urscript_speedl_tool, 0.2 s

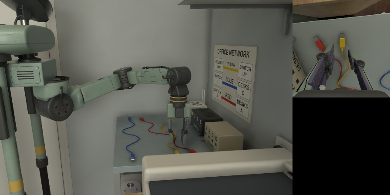R 117 376 867, 0 100 0, -100 0 1, 32. Base. Camera 441, 0 23 97, 100 2 0

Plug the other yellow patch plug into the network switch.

speedl(in_tool([0.005, 0.003, 0.002, -0.01, 0.01, 0.04]), a=5)
rq_move(187)
set_base([0.000, 0.000, 0.00])
